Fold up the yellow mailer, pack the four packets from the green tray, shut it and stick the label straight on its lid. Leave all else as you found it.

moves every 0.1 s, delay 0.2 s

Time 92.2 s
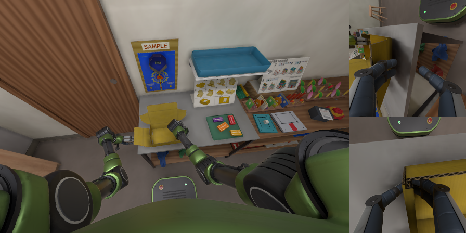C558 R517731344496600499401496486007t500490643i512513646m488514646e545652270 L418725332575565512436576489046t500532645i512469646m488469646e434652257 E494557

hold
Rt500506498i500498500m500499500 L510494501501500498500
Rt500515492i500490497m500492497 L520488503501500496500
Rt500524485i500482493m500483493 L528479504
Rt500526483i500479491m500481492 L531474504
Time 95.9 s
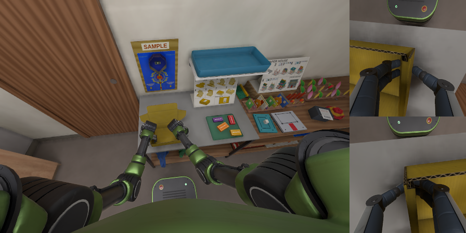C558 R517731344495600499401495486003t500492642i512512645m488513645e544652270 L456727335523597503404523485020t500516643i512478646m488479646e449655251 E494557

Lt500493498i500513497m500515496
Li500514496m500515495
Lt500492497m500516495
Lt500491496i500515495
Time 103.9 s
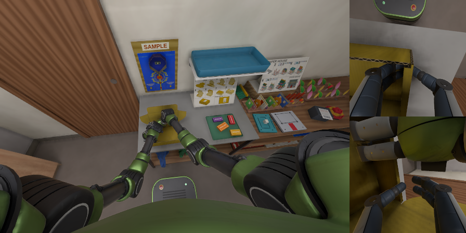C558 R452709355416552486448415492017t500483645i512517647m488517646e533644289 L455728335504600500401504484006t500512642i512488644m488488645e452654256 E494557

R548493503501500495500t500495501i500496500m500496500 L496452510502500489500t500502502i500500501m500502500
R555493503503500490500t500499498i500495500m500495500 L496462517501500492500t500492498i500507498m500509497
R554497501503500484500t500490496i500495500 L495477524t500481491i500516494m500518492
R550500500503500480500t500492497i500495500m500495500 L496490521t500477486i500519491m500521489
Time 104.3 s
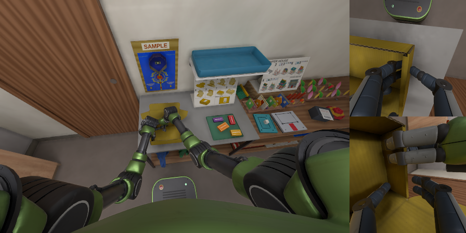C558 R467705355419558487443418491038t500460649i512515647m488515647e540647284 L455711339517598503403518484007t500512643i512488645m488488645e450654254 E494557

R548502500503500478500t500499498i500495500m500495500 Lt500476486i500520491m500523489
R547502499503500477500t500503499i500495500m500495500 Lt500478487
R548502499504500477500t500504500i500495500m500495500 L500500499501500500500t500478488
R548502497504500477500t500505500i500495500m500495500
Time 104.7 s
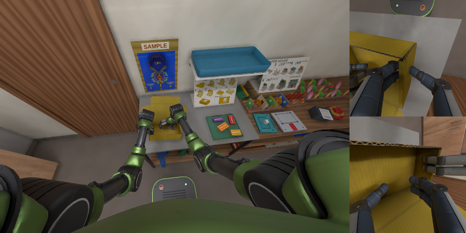C558 R485706356437577490424436488039t500453646i512509647m488510647e543649280 L453709344518598502403518484003t500510641i512490644m488489646e450653260 E494557

R548503496503500476500m500496500
R547503496503500476500t500505500m500497500
R546503496503500477500t500505500
R540503495503500481500t500505500
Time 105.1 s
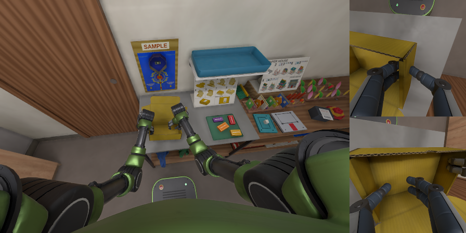C558 R502708355461592494409461486027t500460646i512505647m488505647e544650278 L453708344518598503403519485003t500510642i512490645m488489646e450653260 E494557

R533503496502500485500t500504501 Lt500480489i500522489m500526487
R523502497501500490500t500500502 Lt500482489i500523489m500527487
R514501499501500494500t500498504 Lt500484490i500524488
Rt500496504
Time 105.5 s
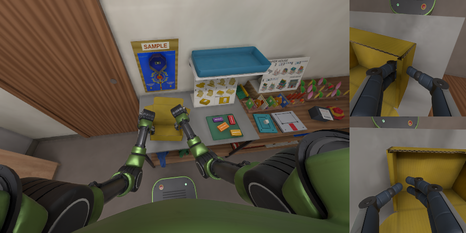C558 R513709354478597497404477485001t500486642i512504647m488504647e545651275 L455709345519598503403519485002t500504640i512486647m488484648e451653260 E494557

Rt500495505
Rt500496505
R504499499t500496505 L496500498
R503498499t500497504 L498504496502498499500
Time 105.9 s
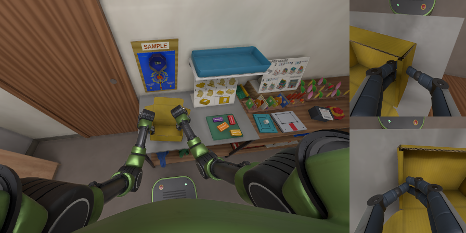C558 R514709354480598497403480485000t500496641i512505647m488505647e545651275 L454709345519598503403519485002t500504640i512486646m488484648e450653260 E494557

R503497499t500496502i500496498m500496498 L501508493504497498500
R504497501t500505497i500488495m500488495 L502515489507496497500
R505497502500501500500t500514491i500481490m500481490 L503520486510495496500
R506499504t500522484i500475485m500475485 L502524485511494495500
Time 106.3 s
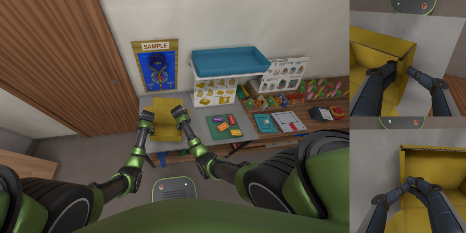C558 R515708354481598497403481485000t500498643i512505647m488505647e545651274 L455711343521597507404522484002t500505640i512487646m488484648e450654256 E494557

R507501505500501499500 L501524485511494495500t500482489i500522490m500526487
R505502504500501498500t500519487m500479487 L501520488509495495500
R502503502500500497500i500480488 L502516491507496496500
R500503500501500497500 L502511494505498498500
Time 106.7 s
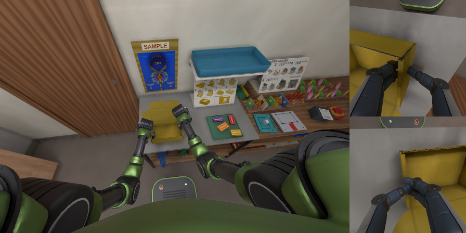C558 R517708356482598497403481486000t500502640i512500645m488500645e545651276 L456719339525595520406529481002t500506640i512487646m488486647e448655245 E494557

R500502500 L501508496503499499500
hold
L500502498
Rt500514491i500484491m500484491
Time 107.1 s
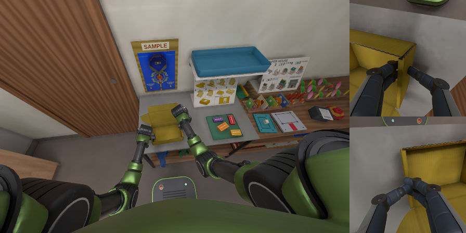C558 R517709357485599498402484486000t500502640i512500644m488500644e545651276 L456723338528593526408533480002t500506640i512487646m488486647e448656241 E494557

Rt500508495i500489494m500489494
Rt500502498i500494497m500494497
R499500500500500499500t500497502i500499500m500499500
R496502503501498495500t500493503i500503501m500503501
R494505506501496492500i500503501m500503501
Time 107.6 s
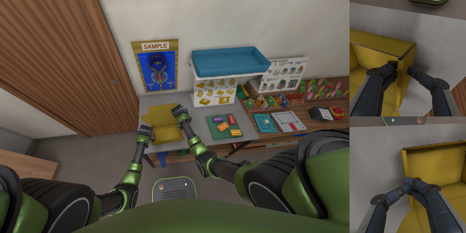C558 R517710357485599498402485486000t500499641i512501645m488501645e544651277 L456723338528592526408533480002t500506640i512487646m488486647e448656241 E494557

R495507505501497493500t500494502
R497508502
R500507500t500494502
R501507499i500502501
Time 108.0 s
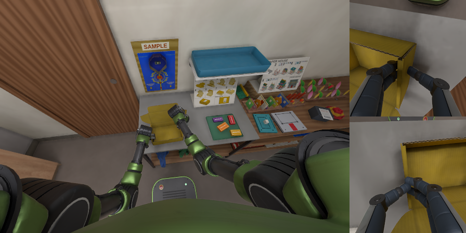C558 R516712359493600499402492482000t500497641i512502646m488502646e542649279 L456723338528592526408533480002t500506640i512487646m488486647e448656241 E494557

R501511499m500502501
R501515499500500499500
R502517499i500504502m500503502
R503518499t500495502m500504502
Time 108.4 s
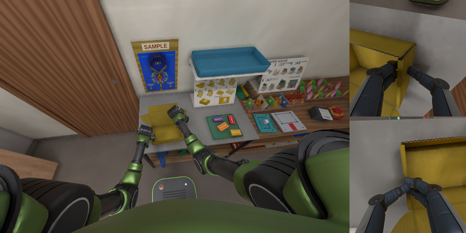C558 R515713360493600499402493482000t500497641i512501644m488501644e541649281 L456723339528592527408533481002t500506640i512487646m488486647e448656242 E494557

Rt500495502m500505503
Rt500494502
hold
Ri500506504
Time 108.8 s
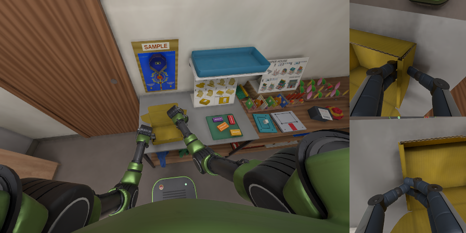C558 R515713360493600499402493482000t500495640i512500643m488500643e541649282 L456723339528592527408533481002t500506640i512487646m488485647e448656243 E494557

Rm500506504
Rt500494502 Lt500485492i500516493m500519492
Ri500507504 Lt500495498i500506498m500507498
Lt500501500i500499500m500499500
Rt500494503m500507504 Lt500502500i500498500m500498500
Lt500504500i500498499m500498499
Lt500504500i500497499m500497499
Rt500493503i500508505 Lt500512503i500493500m500493499
Lt500512504i500492500m500493499
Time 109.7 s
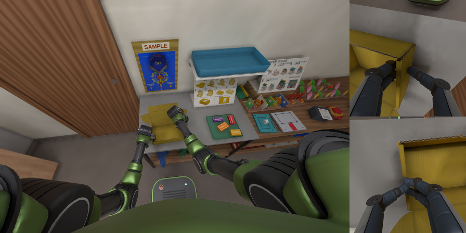C558 R515713360493600500402493482000t500495640i512500643m488500643e541649282 L456723339528592526408533480009t500509640i512483646m488482648e448656243 E494557

R503516499m500508505 Lt500511504i500494500m500496499
Rt500494502 Li500498500
R503515499499500501500i500509505 L501499502t500504501m500501500
R503510499499500503500t500505498i500500501m500500501 L501492502t500502501
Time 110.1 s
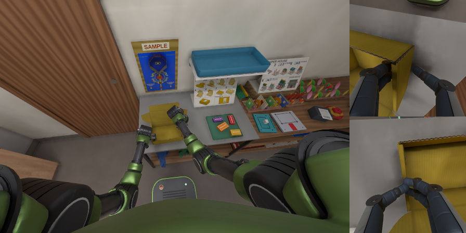C558 R515713360493600499402493482000t500494640i512499642m488499642e541649282 L456723338528592526408533480028t500521644i512476646m488476647e448656243 E494557

R504502499498500506500t500516492i500491496m500491496 L501483502
R506492499498501509500t500522487i500485492m500485492 L500472501499500500500
R510481498498503512500t500519489 L499464501497501499500t500504500i500497500m500497500
R515475496499508514500t500506497i500497497m500497497 L495463502493504497500
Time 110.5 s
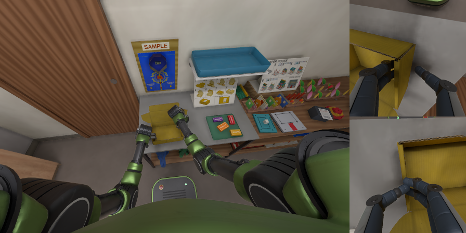C558 R516713359489599498402489483000t500498638i512500643m488500643e543650280 L456719338528593526408533480030t500524645i512477646m488477647e448656241 E494557

R522477493500512515500t500480506i500522504m500522504 L490467503489506494500t500503500
R529485491500516511500t500462507i500534505m500534505 L488474505488503492500i500499500m500499500
R535491491501519507500i500538504m500538504 L490480506490499490500
R541496489502520501500t500473502 L493487505495492489500
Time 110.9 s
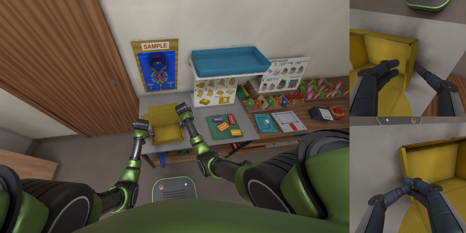C558 R521705358472596499404472493000t500494640i512507644m488507644e549652275 L454707338533593516409536481036t500527645i512474646m488474647e448655248 E494557

R547500487503521497500t500489500 L495492504499486488500
R549501485504522495500i500505499m500505499 L497495503501482488500
R550502485504522494500 L498496502501481488500
R550502485504522494500 L497496502501481489500
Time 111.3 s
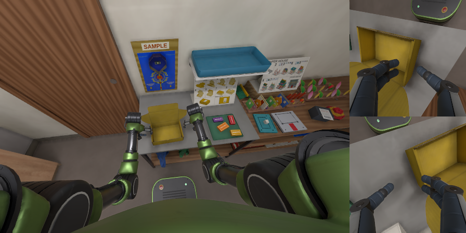C558 R537704354472595509406470517061t500460645i512539647m488539647e554654266 L451702340544588515417547469036t500527645i512474646m488474647e446655251 E494557

R550503486504522493500m500499500 L497496503501481489500
R550503486504522493500t500501501i500499500 L496497504501481489500
R549503486504522493500 L495497503500481488500
R549502486504522494500 L494497502500481488500
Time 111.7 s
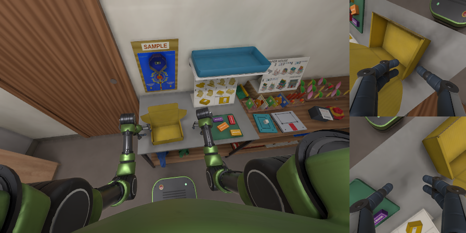C558 R555705350483596521412476541062t500460645i512539647m488539647e557655259 L450701342551581528434558452036t500527645i512474646m488474647e445655250 E494557

R549503485504522494500 L493498502499481488500
R550503486504521494500 L493498502499481489500
R550503486504521493500 L493498502499481488500
R550503487503522493500 L492499502499481488500
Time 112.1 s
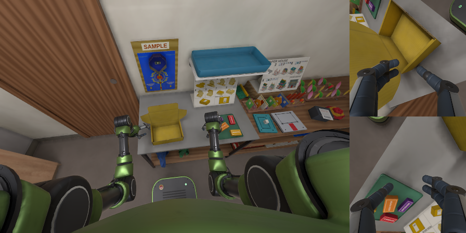C558 R576706345498596529427479565060t500461646i512538647m488538647e558656254 L448699344555572542460567437036t500527645i512474646m488474647e445655248 E494557

R549502487503522493500 L492499502498481488500
R549502487504522494500 L491499502498482488500
R549502487504522494500 L490499501497482488500
R549503486504522494500 L490500500497482488500
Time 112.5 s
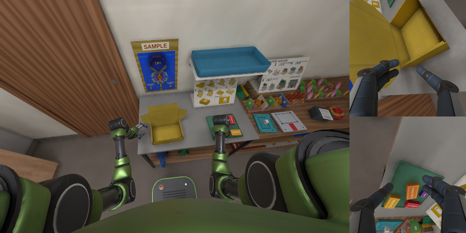C558 R594707340514594531446481582060t500461646i512538647m488538647e558656253 L445699345554565554487569429036t500527645i512474646m488474647e444655246 E494557

R548503487504521493500 L490500499497482488500
R541502489503518494500 L489500499497482488500
R531501491502514495500 L488499499496482487500
R518500494501509497500 L488499499496482487500
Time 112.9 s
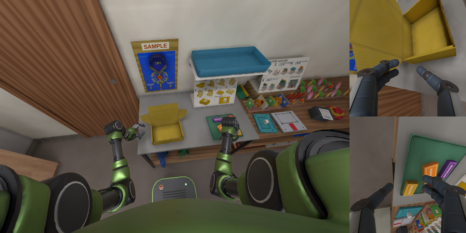C558 R610708337528591531465480591060t500461646i512538647m488538647e559656255 L442699346550560562510567426036t500527645i512474646m488474647e444655244 E494557

L488498498496482487500
L488497497496483487500
L488496497495483486500
L488496497495484486500
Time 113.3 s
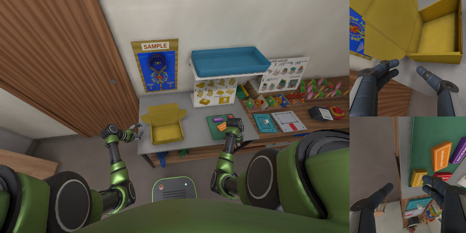C558 R617708335534590529474480594060t500461646i512538647m488538647e560655256 L437698346544555571540558429036t500527645i512474646m488474647e445656242 E494557

L488496496495484486500
L487496496495484486500
L487495495495484485500
R500500499 L488494495495484484500
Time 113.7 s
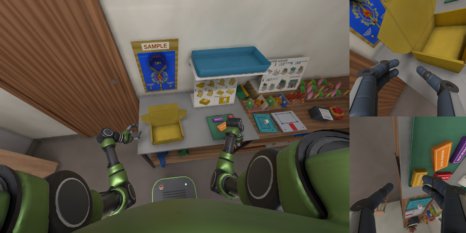C558 R617708335534590529474480594060t500461646i512538647m488538647e560655256 L432697345539553576564544437036t500527645i512474646m488474647e445656240 E494557

L488494494494485484500
L488494493494486484500
L488494493494486484500
L488494492495486484500
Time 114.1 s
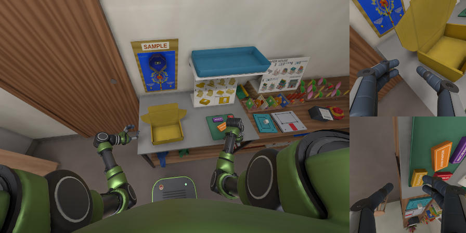C558 R617708335534590529474480594060t500461646i512538647m488538647e560656256 L428695343534551579580528447036t500527645i512474646m488474647e446656239 E494557

L488494493495486484500
L490495494496488487500
L492496495497491490500
L496497496498495494500
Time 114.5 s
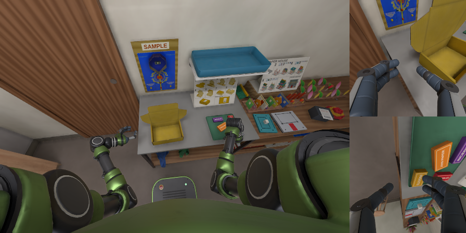C558 R617708335534590529474480594060t500461646i512538647m488538647e560655256 L424693341531550581592507461036t500527645i512474646m488474647e447656238 E494557

hold
hold
hold
hold
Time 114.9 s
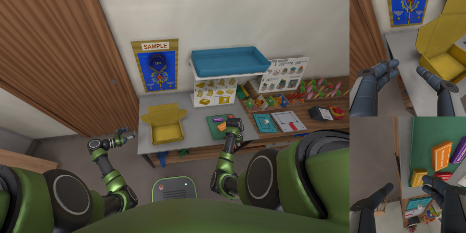C558 R617708335534590529474480594060t500461646i512538647m488538647e560656256 L422692340529550582594500467036t500527645i512474646m488474647e447656237 E494557

hold
L500500499
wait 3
B501496505
B504486519
B507474536
L503499500 B509467544
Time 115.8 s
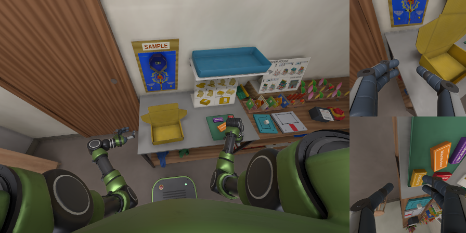C558 R618708335534589529474480594060t500461646i512538647m488538647e561656255 L423693341529550582594499466036t500527645i512474646m488474647e448656238 E494557

R505503501500500501500 B508470539
B505482523
hold
hold
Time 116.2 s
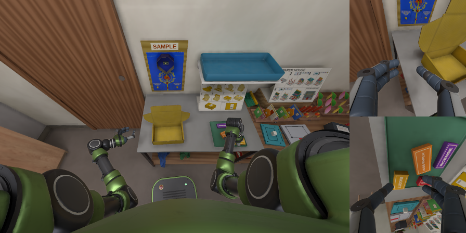C558 R615709335533590529474480594060t500461646i512538647m488538647e557655255 L420692340529550581594500467036t500527645i512474646m488474647e444656236 E494557

hold
R498498498
hold
hold
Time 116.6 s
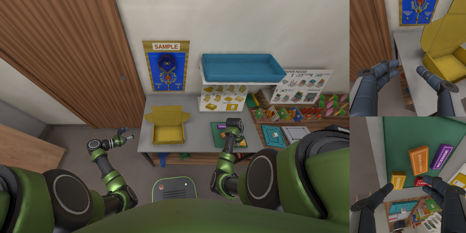C558 R618708335534589529474479594060t500461646i512538647m488538647e562656256 L423693340529550582594499467036t500527645i512474646m488474647e449656238 E494557

hold
hold
hold
hold
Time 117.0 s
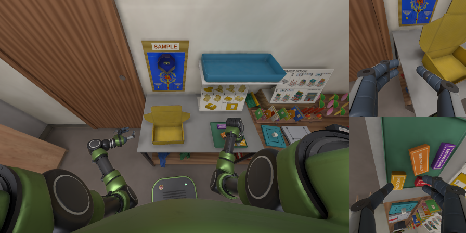C558 R616709335533590529474479594060t500461646i512538647m488538647e559655255 L421692340529550582594500467036t500527645i512474646m488474647e446656237 E494557

hold
R501500499
R507503499499503502500
R515506499498506505500
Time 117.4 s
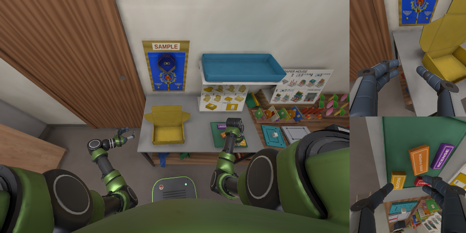C558 R617708335533590529474479594060t500461646i512538647m488538647e560656256 L422692340529550582594500466036t500527645i512474646m488474647e447656237 E494557

R525509498496510509500
R532513497494513512500
R537515497493515513500
R538515497493515513500
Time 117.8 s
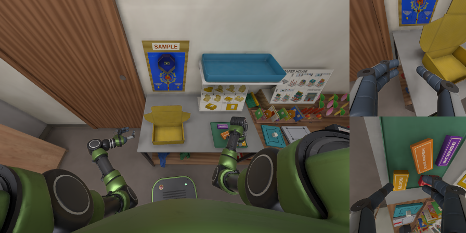C558 R624712335528594522486482597060t500461646i512538647m488538647e565654264 L422692340529550582594500466036t500527645i512474646m488474647e447656237 E494557

R532512497494512511500
R524508497496509509500
R513504498498505505500
R505501498
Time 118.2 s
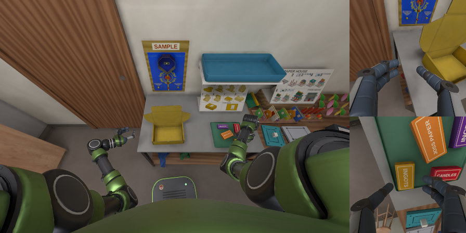C558 R636717333515598510505489599060t500461646i512538647m488538647e577650275 L422692340529550582594500466036t500527645i512474646m488474647e447656237 E494557

hold
hold
hold
R499506500496501500500
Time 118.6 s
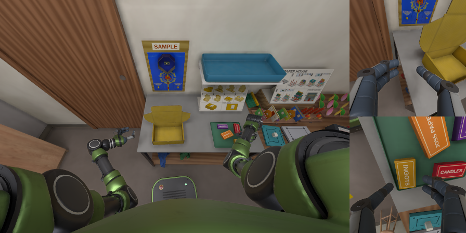C558 R637717333515598510506490599060t500461646i512538647m488538647e579649277 L422692340529550582594500467036t500527645i512474646m488474647e447656237 E494557

R500514501492501501500
R500521502490502501500
R500525501491501501500
R499522500494501500500
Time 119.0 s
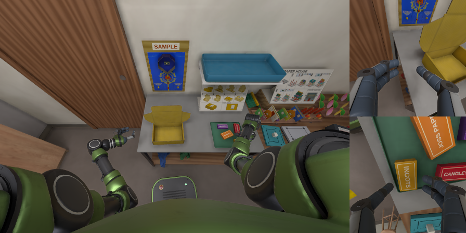C558 R637722334514599502507497600060t500461646i512538647m488538647e581646282 L422692340529550582594500467036t500527645i512474646m488474647e447656237 E494557

R499516499496500500500
hold
hold
hold
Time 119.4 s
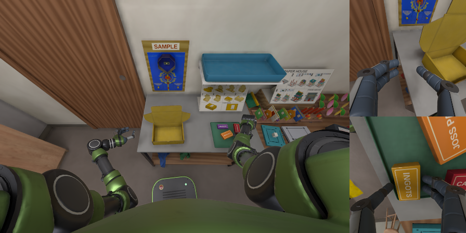C558 R637729334514599495508504600060t500461646i512538647m488538647e584643287 L422692340529550582594500466036t500527645i512474646m488474647e447656237 E494557

Rt500504500i500496500m500496500
Rt500505500i500495500m500495500
R500500499t500505500i500495500m500495500
Rt500501500i500495500m500495500
Ri500495500m500495500
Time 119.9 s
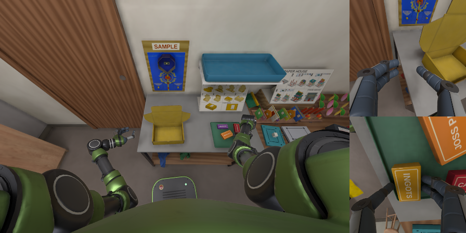C558 R637728334514599495508504600055t500464646i512535647m488535647e584643288 L422692340529550582594500467036t500527645i512474646m488474647e447656237 E494557

Ri500495500m500495500
Ri500495500m500495500
Ri500495500m500495500
Ri500495500m500494500
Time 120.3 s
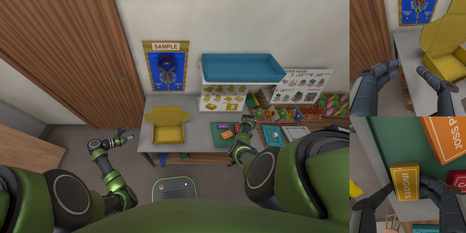C558 R637729334514599495508504600049t500464646i512530647m488530647e585643288 L422692340529550582594500467036t500527645i512474646m488474647e447656237 E494557

Rt500502499i500499499m500499499
Rt500507499i500498499m500497499
Rt500510498i500496499m500496499
R499498499t500511498i500494499m500494499
R499495500502500500500i500493499m500493499
R500489500504500500500m500492498
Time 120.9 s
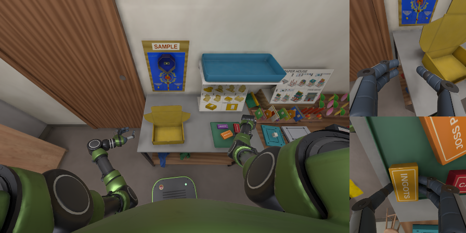C558 R637729334514599495508504600046t500465645i512528646m488528647e584643288 L422692340529550582594500467036t500527645i512474646m488474647e447656237 E494557

R500481498507500499500i500492498
R500474497508499499500
R499475497508499499500
R499480498506499500500
